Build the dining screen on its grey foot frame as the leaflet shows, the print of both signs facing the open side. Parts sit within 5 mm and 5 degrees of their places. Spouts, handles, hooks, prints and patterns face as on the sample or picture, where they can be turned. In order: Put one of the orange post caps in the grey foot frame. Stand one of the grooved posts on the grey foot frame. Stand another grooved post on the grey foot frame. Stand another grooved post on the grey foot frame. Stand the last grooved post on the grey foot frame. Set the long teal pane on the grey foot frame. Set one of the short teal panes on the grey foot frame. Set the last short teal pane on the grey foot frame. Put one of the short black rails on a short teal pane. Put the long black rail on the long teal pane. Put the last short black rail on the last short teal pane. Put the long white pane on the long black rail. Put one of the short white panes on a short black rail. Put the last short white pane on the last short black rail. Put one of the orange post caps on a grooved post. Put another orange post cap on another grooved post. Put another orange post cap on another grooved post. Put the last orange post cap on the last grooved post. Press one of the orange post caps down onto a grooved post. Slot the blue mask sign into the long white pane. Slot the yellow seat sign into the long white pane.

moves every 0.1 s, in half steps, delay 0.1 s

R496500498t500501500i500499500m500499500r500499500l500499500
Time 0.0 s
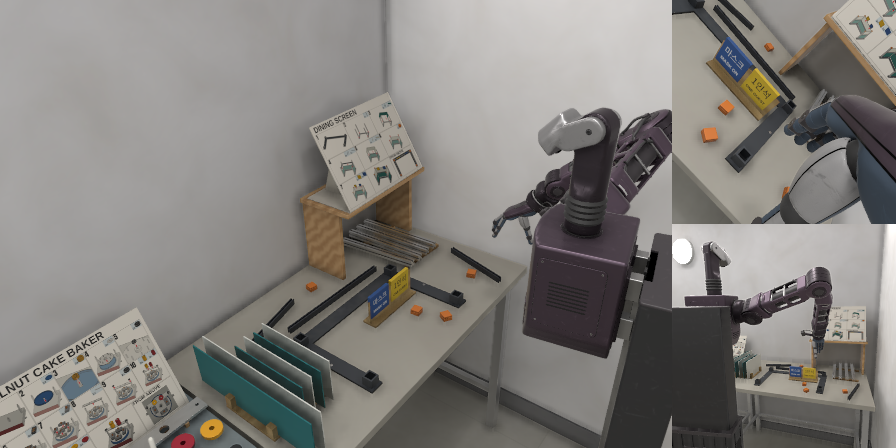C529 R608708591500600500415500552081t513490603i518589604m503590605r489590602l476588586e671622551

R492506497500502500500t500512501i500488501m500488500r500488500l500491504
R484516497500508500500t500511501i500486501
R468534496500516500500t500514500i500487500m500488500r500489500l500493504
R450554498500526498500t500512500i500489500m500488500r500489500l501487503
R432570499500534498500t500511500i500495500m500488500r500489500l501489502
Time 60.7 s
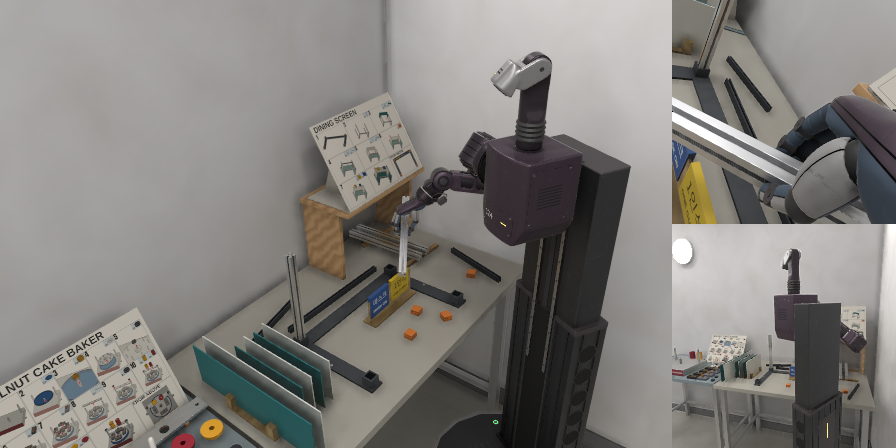C529 R538726637486597483401485501016t513526604i518555605m504554605r490552602l477552592e633693637

R483498441513464513500i499483494l501499500e483522493
R483498441513462513500e481530487
R483500441511462513500
R483500441511462513500
R483498441511462515500
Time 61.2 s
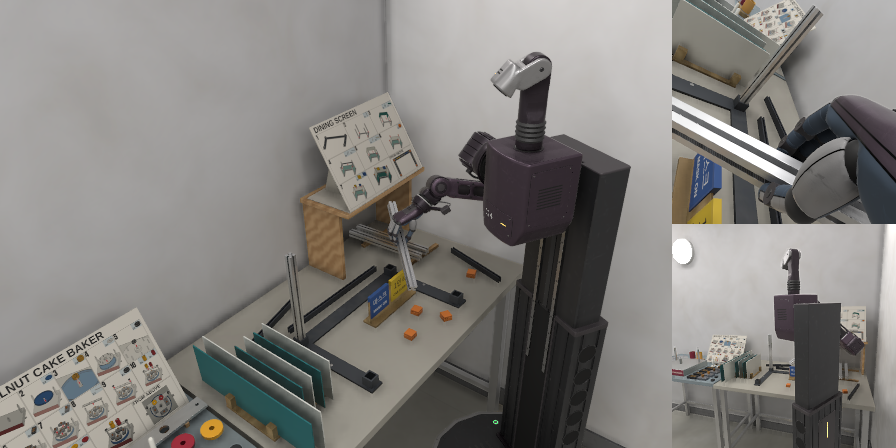C529 R534726623480597488408477468016t513526604i517555605m504554605r490552602l478552592e629697637

R484498443513464515500
R484500443513464513500
R484500443513462513500
R484498443511462513500
R484498443511462513500
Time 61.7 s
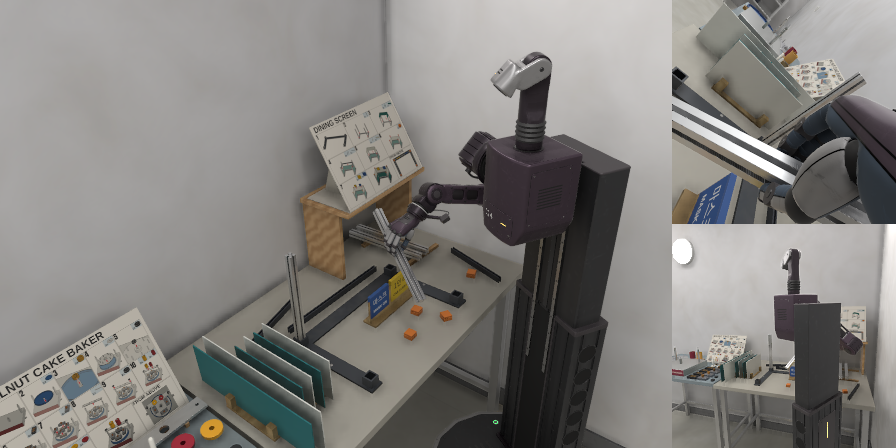C529 R529726608471595491429472436016t513526604i517555605m504554605r490552602l478552592e622699641

R484498443511464513500
R484500443513462513500
R484500443513464513500
R484500443513464513500
R484498443511462513500
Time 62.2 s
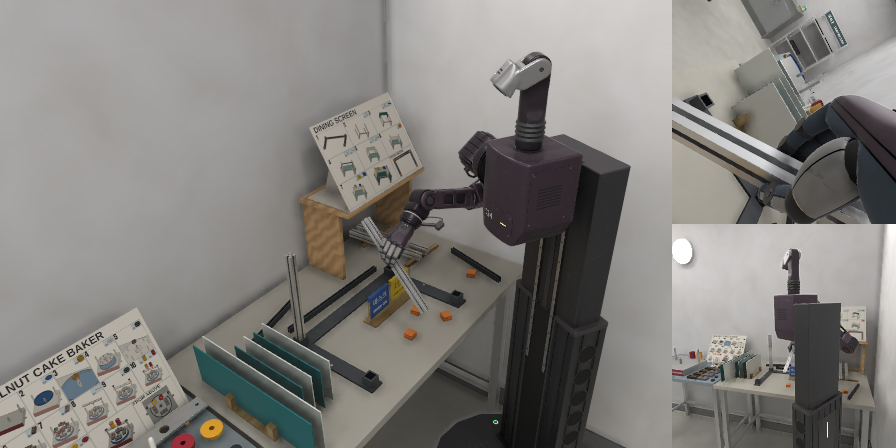C529 R525726595463592491456473414016t513526604i517555605m504554605r490552602l478552592e610701647

R484498443511462513500
R484500443513462513500t499528488m500490496r500495499l500498499
R484500443513462515500
R483500441511462515500
R483502441511464515500m500491496l499500500
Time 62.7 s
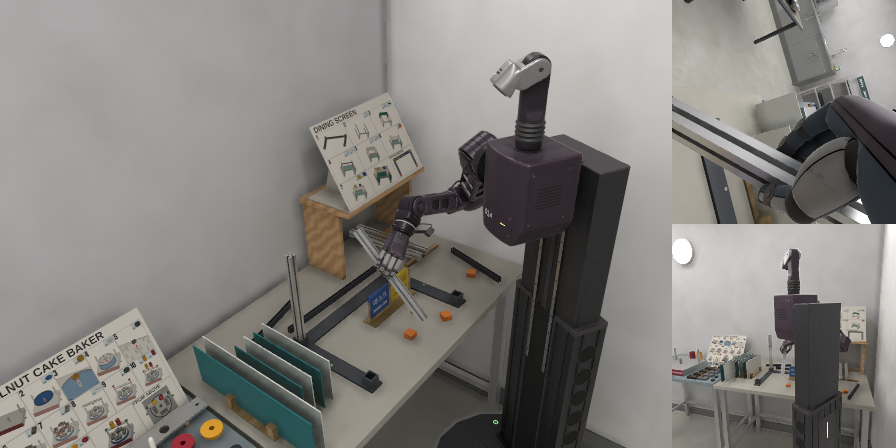C529 R520726582456589487488480403016t513525604i517555605m504554605r489552602l477551591e592704650

R483502441511464515500
R483502441511464517500
R485504441509462517500
R485506441509464517500
R483508439509464517500
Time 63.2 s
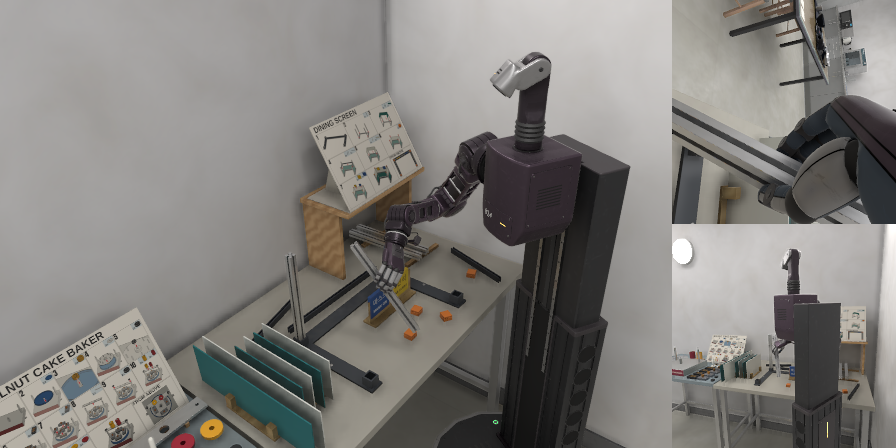C529 R516727567449584481521490403016t513525604i517554605m503553605r489552602l476551591e574706647

R483508437507464517500
R483510437508464519500e447514458
R483510439508464519500e450512454
R483510439508464519500
R483508439508464519500
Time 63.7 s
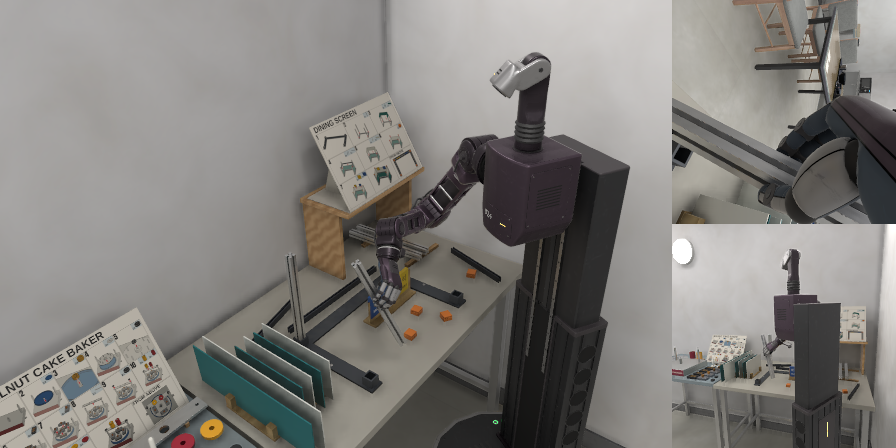C529 R511729552443577470550503413016t513525604i517554605m503553605r489552602l476551591e560709637

R481510437508464521500
R481510437508464521500
R483510437508464519500
R483510439508466519500
R484508443508468519500
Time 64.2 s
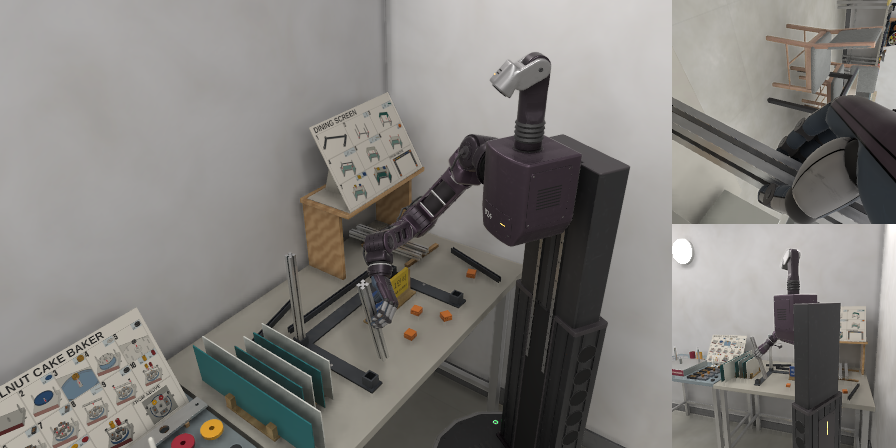C529 R506732537442569457572519433016t513525604i517554605m503553605r489552602l476551591e548709625

R486508449505470518500
R491506461505476512500t500529487r501495498l501499500
R494502474503486508500
R497500488502494504500
hold
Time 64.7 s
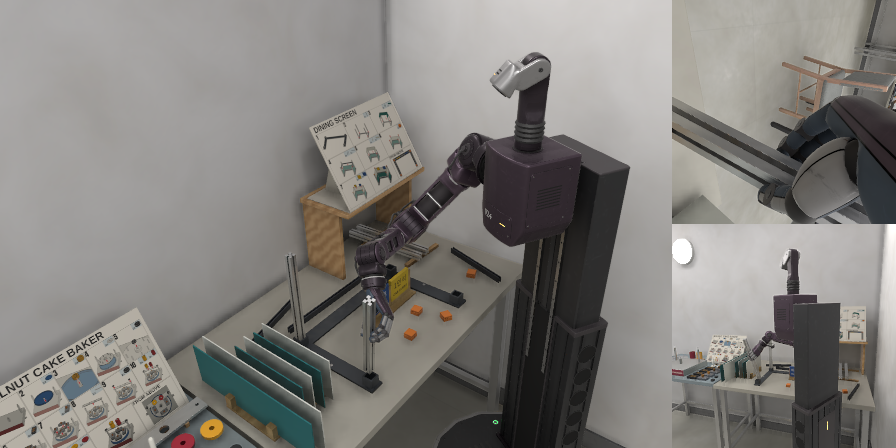C529 R503733527444565449581530449016t513525604i517554605m503553605r490552602l477551591e540708616

hold
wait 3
R506500500
hold
hold
hold
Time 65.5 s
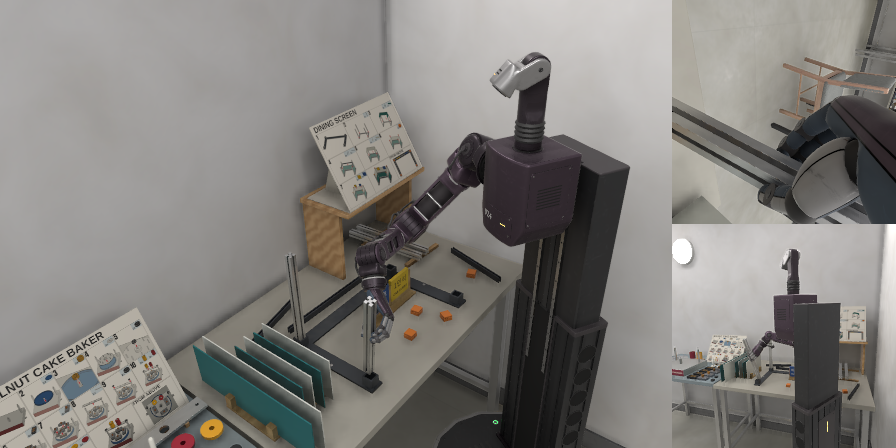C529 R503734527444565449581530450016t513525604i517554605m503553605r490552602l477551591e540708615

Rl499500500
R502500496500502500500
R502504496500506500500
R502508496
R502508498
R502508500
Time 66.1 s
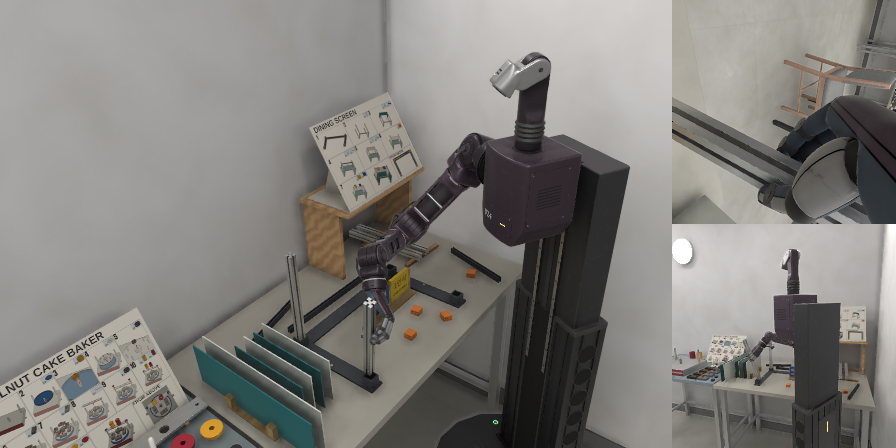C529 R503735526442565450580530448016t513525604i517554605m503553605r490552602l476551591e540708615

R502508500
R502508500
R502498498
R502498500
hold
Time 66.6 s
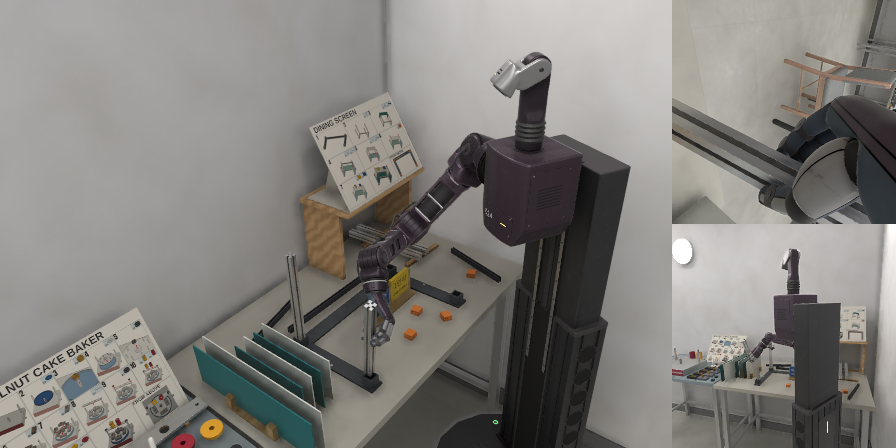C529 R503736526442564450580530447016t512525604i517554605m503553605r490552602l476551591e541709615

hold
hold
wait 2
R502498498
R502496498
R501496490
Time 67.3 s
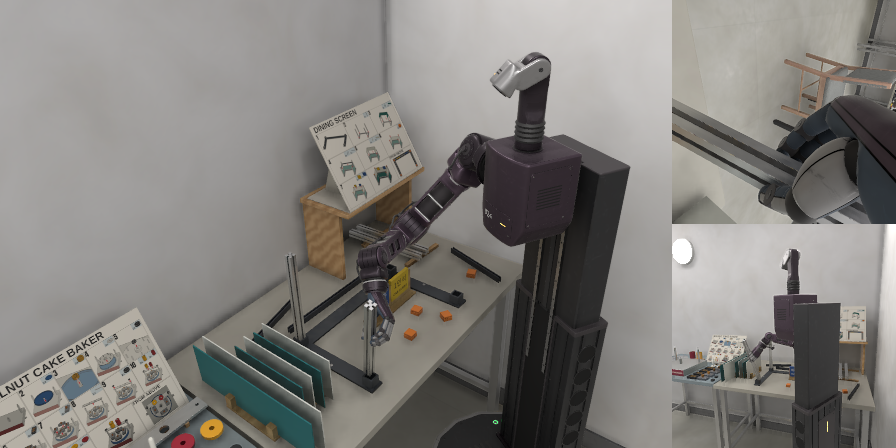C529 R503736526442565450580530448016t512525604i517554605m503553605r490552602l476551591e541709615

R503498482
R504500478
R505500482
R502500498492500499500
R501500514484500497500
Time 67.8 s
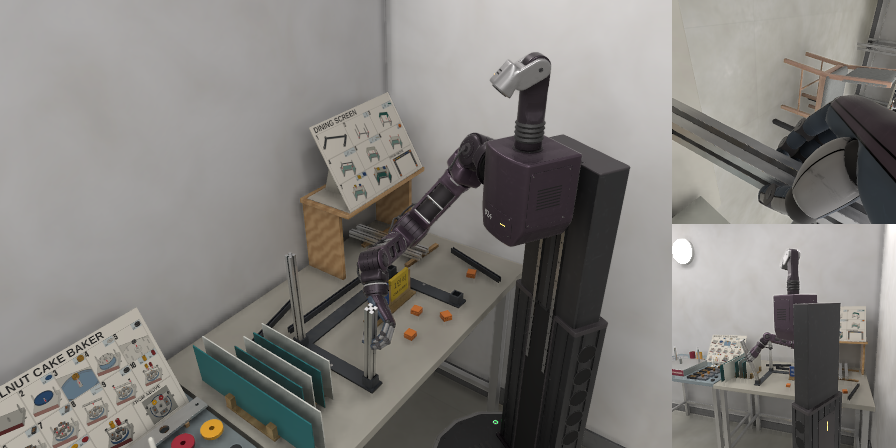C529 R503736523442565450580530448016t512525604i517554605m503553605r490552602l476551591e540709612

R500500526480500498500
R500500530478500500500
R500504532478500500500
R500508532478500500500
R498510532480500500500
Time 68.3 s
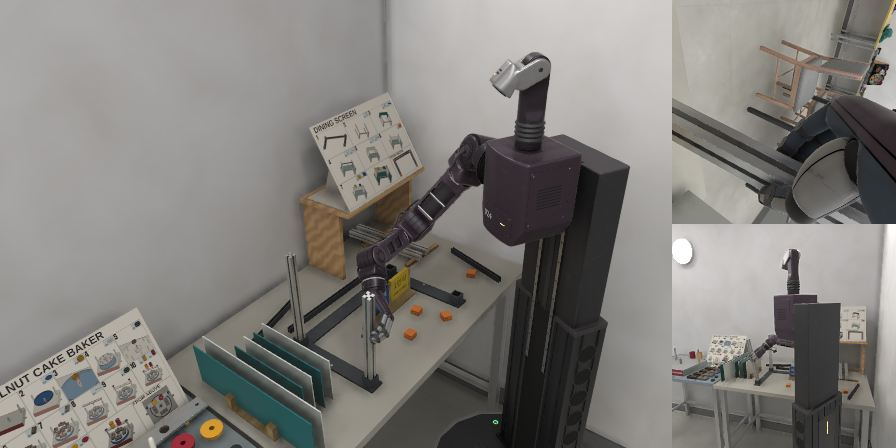C529 R503736529443556439580519443016t512525604i517554605m503553605r490552602l476551592e545710620

R498512530482500499500
R500512524488500499500
R501512514492500499500
R500508506
hold
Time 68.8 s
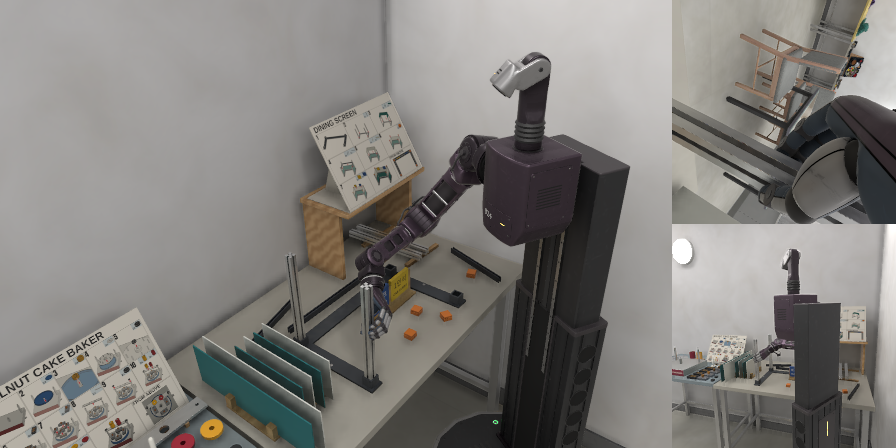C529 R503739535444549433580512441016t512525604i517554605m503553605r490552602l476551591e550710627

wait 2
R502500498
R502502498
R502506498502502500500
R502510498
R502512498
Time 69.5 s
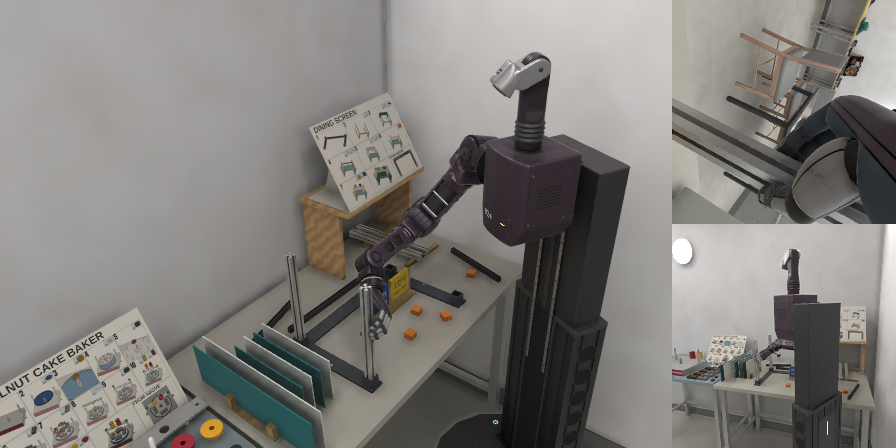C529 R502740535444549434580512441016t512525604i517554605m503553605r490552602l476551591e550710627

R502510498
R500506498
R500506498
Rt501529487r500496499l501499500
hold
hold
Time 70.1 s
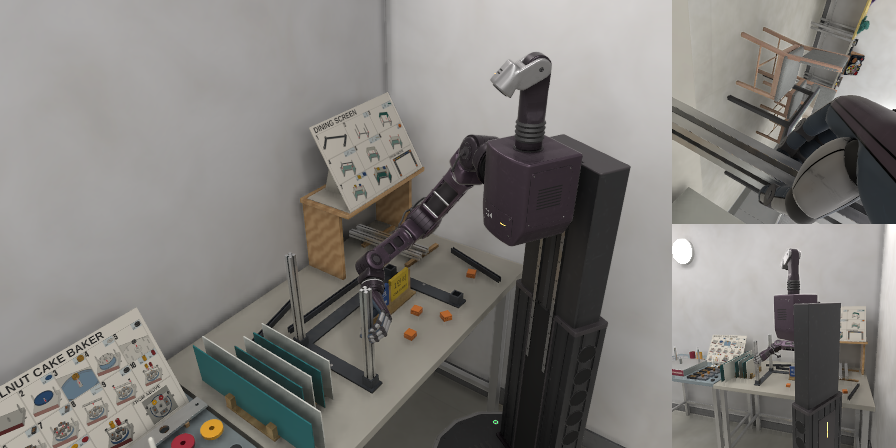C529 R502741535443549434580512441016t512525604i517554605m503553605r489552602l476551592e551711626

R500500498500500500500
hold
hold
hold
R502500498t502529487l499500500
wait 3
Rt501521492i500489496m501494497r500497499
Rt500506498i500497499m500498499r500499500
Rt500499500i500501500m500501500r500501500l500501500
Rt500497500i500503500m500503500r500504500l500504500
Rt500494500i500505500m500505500r500507500l500507500
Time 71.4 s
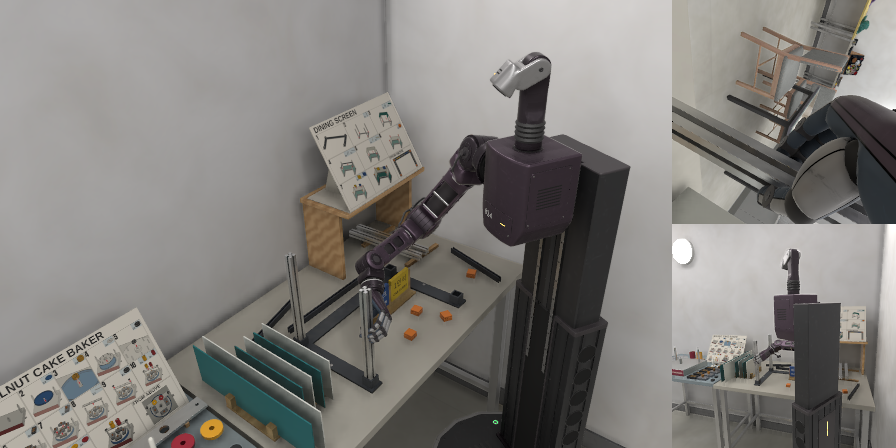C529 R502741535443549434580512441019t513523604i517555605m503554605r489552603l476551592e551711626

Rt500490500i500511500m500510500r500511500l501511500
Rt500493500i501507500m500507500l501510500
Ri501502500l501508500
hold
Rt500501500
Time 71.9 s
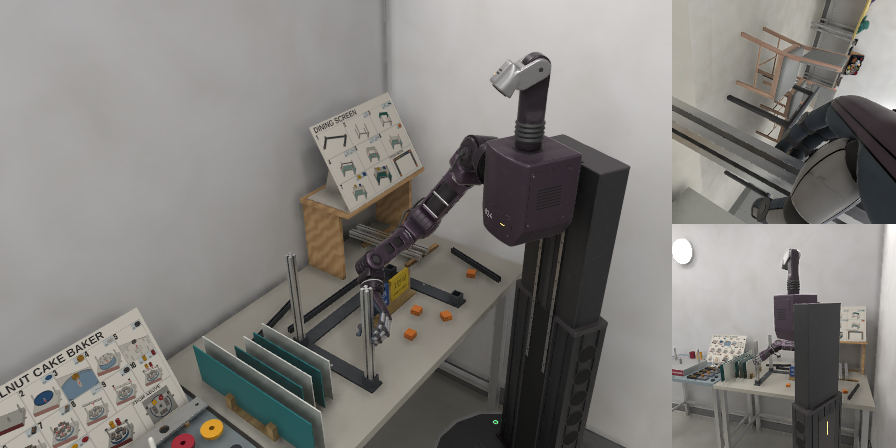C529 R502741535443549434580512441037t513515604i517565605m503563605r489563603l477563592e551711626

hold
hold
hold
hold
R509498509t500501500r501497500l500497500
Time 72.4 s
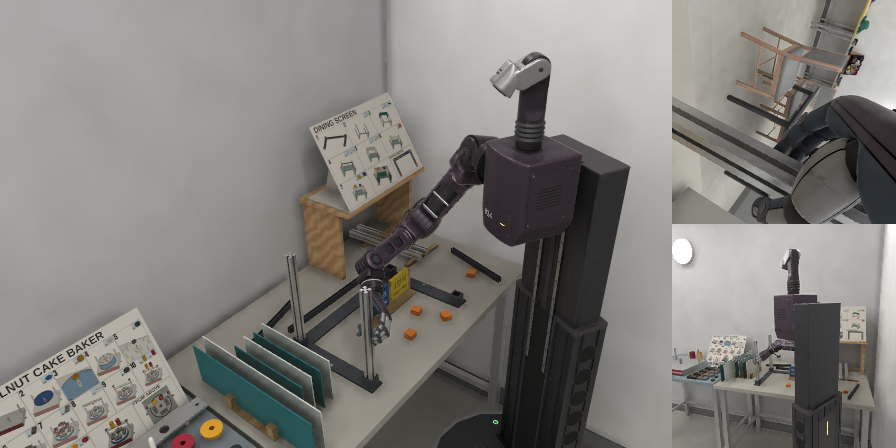C529 R502741535443549434580512441036t513515604i518563605m503564605r489564603l477566592e551711626

R520494523502500500500t500508499i500497500m501499500
R537482543t500502500i500498500m501498500l500498500
R551474562504498502500t501509499i500496500m500497500
R556478582512490501500t500498500i500501500m500501500
R555490596522484500500i500501500m500500501
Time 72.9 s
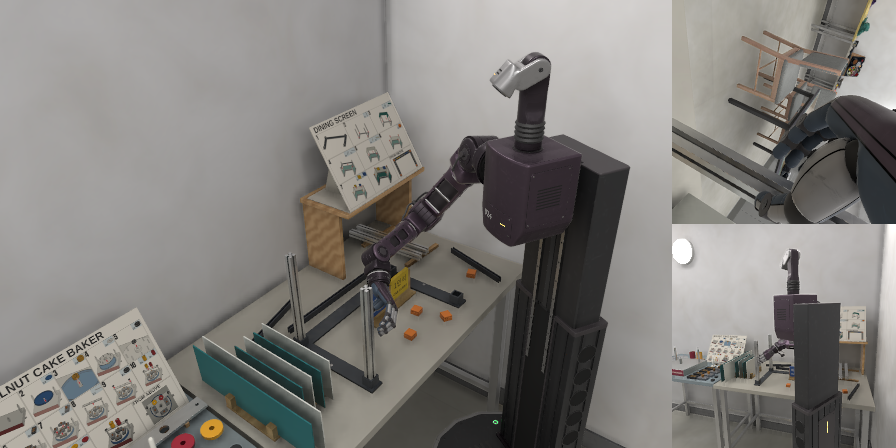C529 R508738543443550434580513441028t513520604i518561605m504562605r490561603l477563592e555708635

R550500603528478500500
R546508603530474500500m500499500
R544510601532474500500
R544510603534474499500
R546510603534474499500
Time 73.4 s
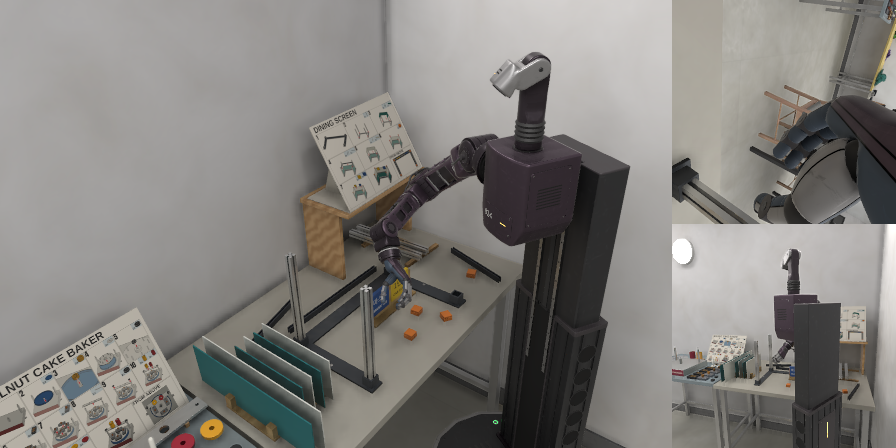C529 R521739568454564438588524460031t513518604i518562605m503561605r490561603l477563592e558693655

R546510605534474499500
R546510603534474499500
R544510603534474499500
R544512601534474499500
R544510601534474499500
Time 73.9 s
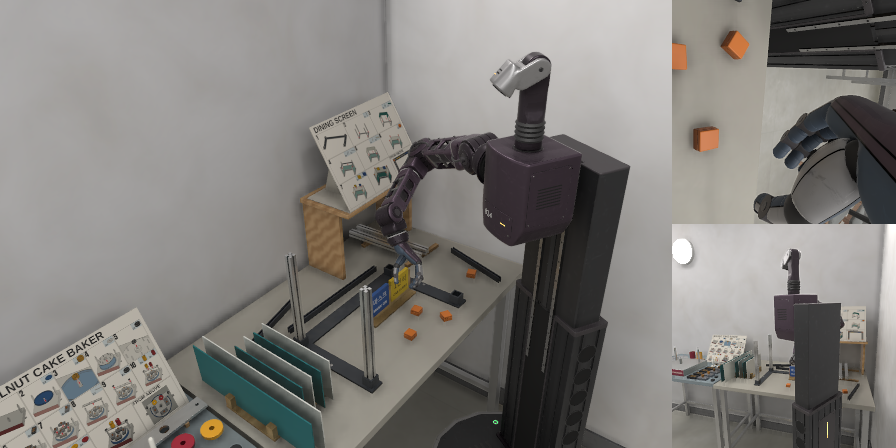C529 R533742594467580450594532488031t513518604i518562605m503561605r490561603l477563592e558672666

R546510601534474497500
R546510601534474497500
R548512603536474499500
R546512601534474499500
R548510601534474499500
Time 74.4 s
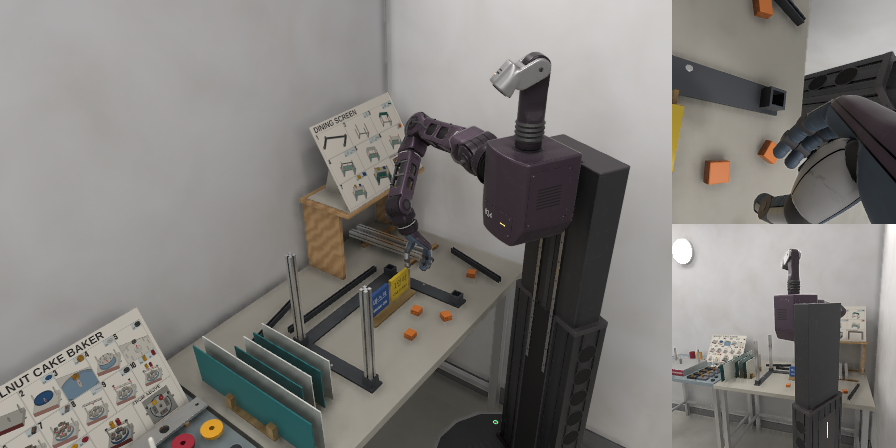C529 R545745619477592468594530518031t513518604i518562605m503561605r490561603l477563592e556653670

R548510601534474499500
R548510601534476499500
R546512603534476499500
R546512601534474499500
R548512601536474499500
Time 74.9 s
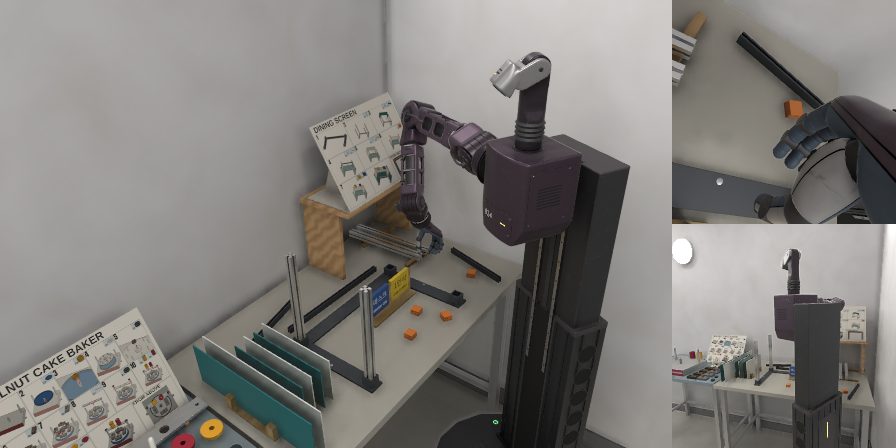C529 R557748645481598490587521545031t513518604i518562605m503561605r490561603l477563592e553644669

R548512601536474499500
R548512601534476499500
R548512599534476499500
R548512599534474499500
R545512593532476502500
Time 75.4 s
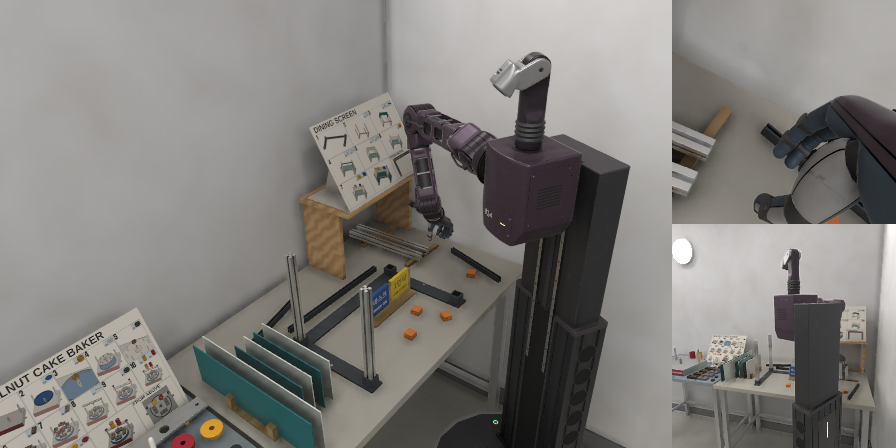C529 R568751672482597514575504566031t513518604i518562605m503561605r490561603l477563592e555647670

R543510585530478502500
R533508564522484500500
R521504541516490499500
R507502517
R502500504
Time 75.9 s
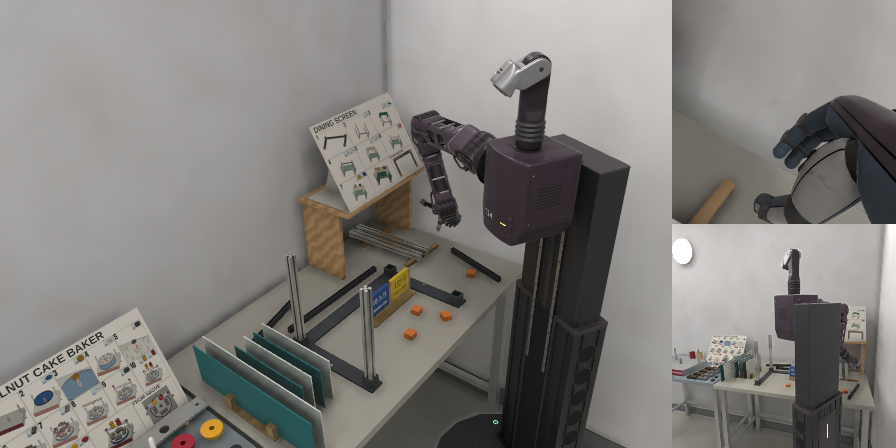C529 R577753691478592531563489577031t513518604i518562605m503561605r490561603l477563592e561654671

hold
hold
hold
hold
R498500496
hold
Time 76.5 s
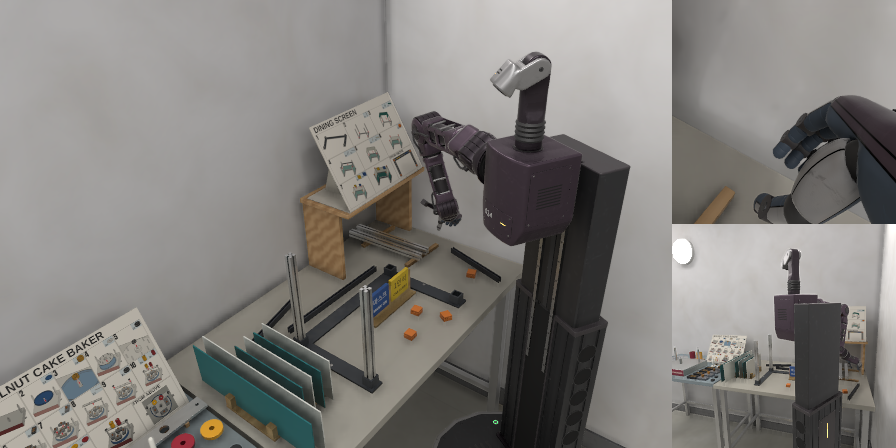C529 R578754691478592532563488577031t513518604i518562605m503561605r490561603l477563592e561654671

hold
hold
R500498498
hold
B504501500
B514502500
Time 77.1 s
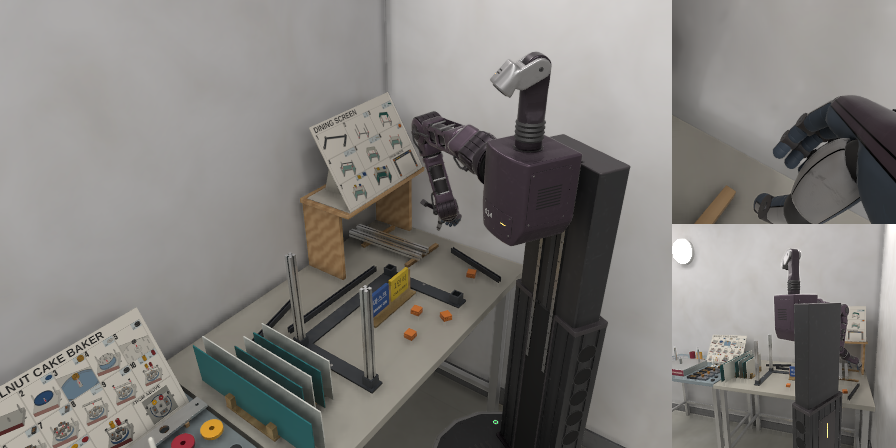C529 R577754691478592532563488577031t513518604i518562605m503561605r490561603l477563592e561654671

B529505499
B543508499
B553510499
B560510499
B559510499
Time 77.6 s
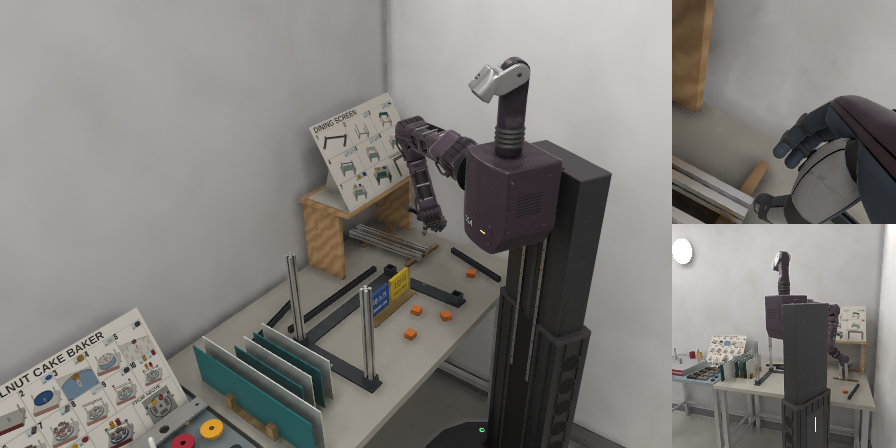C529 R560753682478592532563488577031t513518604i518562605m503561605r490561603l477563592e547654664

B554510499
B544508500
B531505500
B515502500
hold
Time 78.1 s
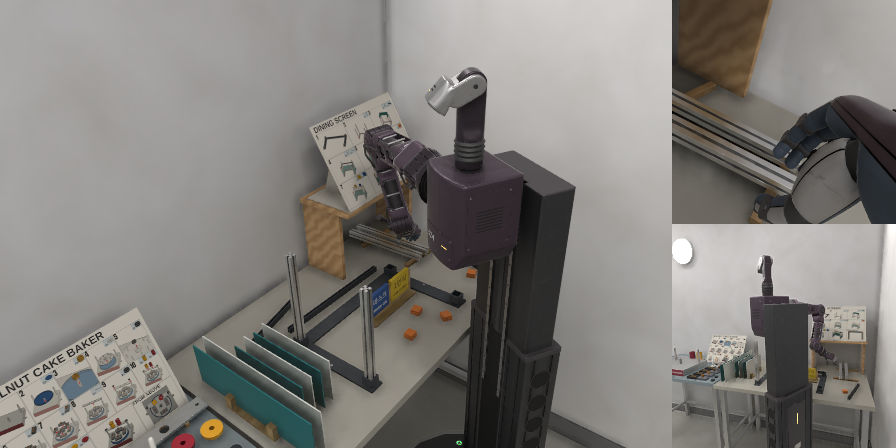C529 R538753670478592533563488577031t513518604i518562605m503561605r490561603l477563592e524654651

hold
hold
hold
hold
hold
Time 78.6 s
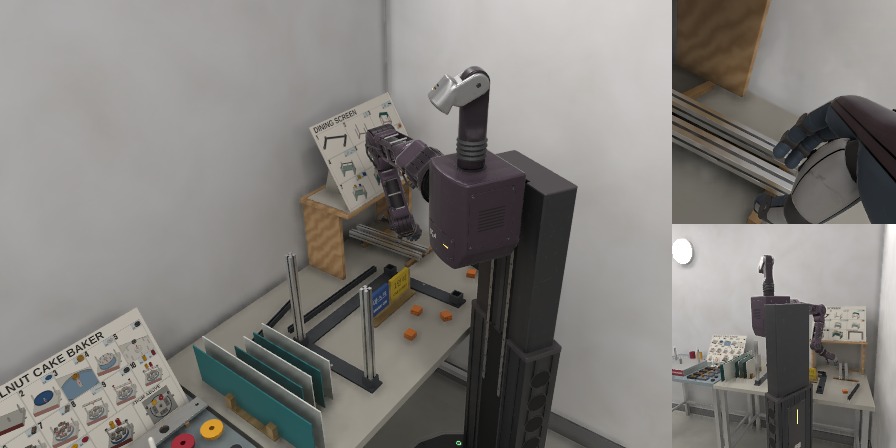C529 R540754671478592532563488577031t513518604i518562605m503561605r490561603l477563592e523654651

hold
hold
R496506504
R491516513
R482534529
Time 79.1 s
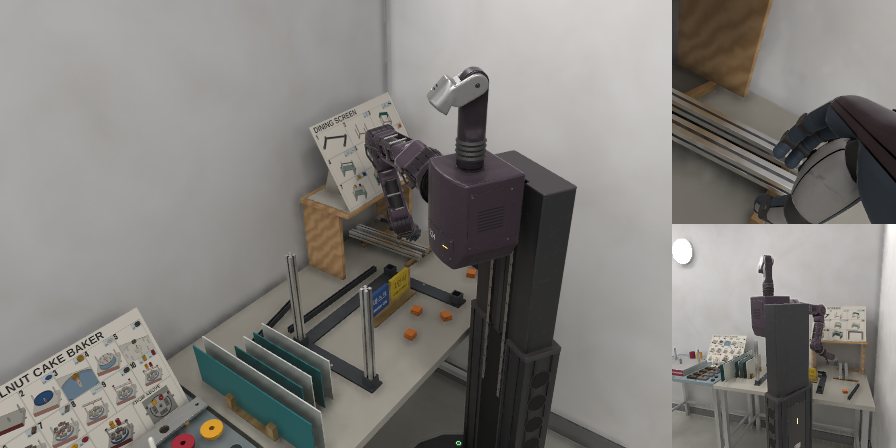C529 R539754672478592532563488577031t513518604i518562605m503561605r490561603l477563592e523655651

R473548546
R467554563
R465546573
R474526578
R486508575
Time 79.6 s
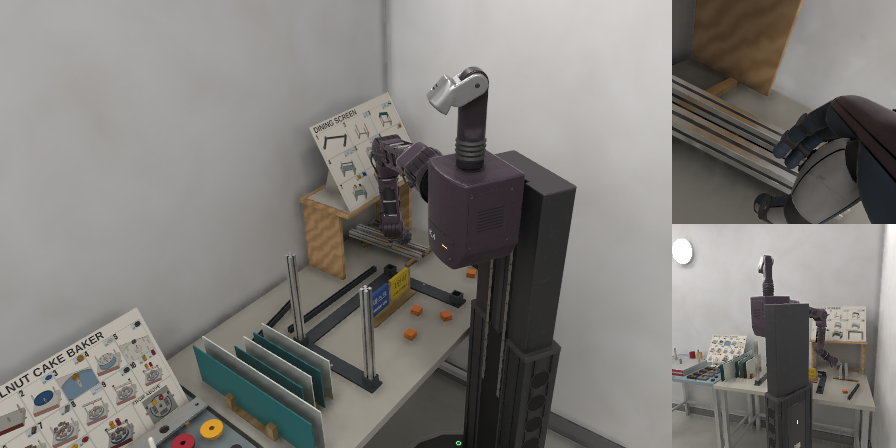C529 R533765684478592532563488577031t513518604i518562605m503561605r490561603l477563592e528662651

R495498561
R499498540
R502498520
hold
hold
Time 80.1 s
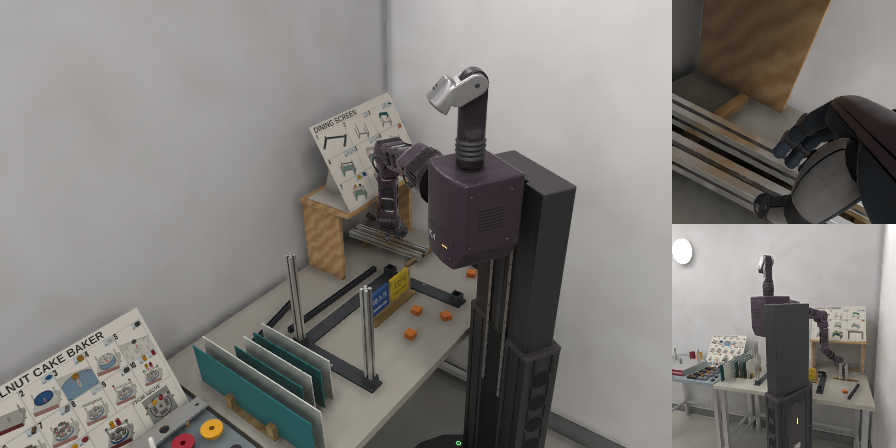C529 R532766698478592532563488577031t513518604i518562605m503561605r490561603l477563592e529665651

hold
R492504505
R487512511502500498500
R478524522
R474534528502498498500
R478538522
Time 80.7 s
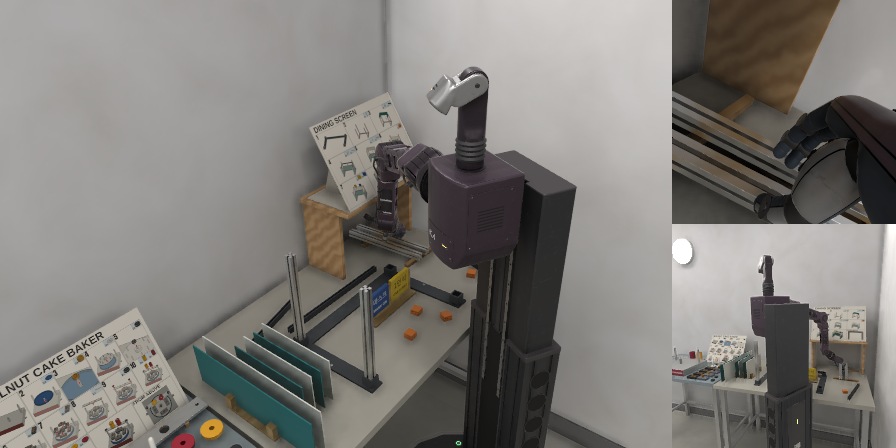C529 R530769700479592533563487577031t513518604i518562605m503561605r490561603l477563592e531668650

R487538509
R496532500502500500500
R500526496
R500514496
hold
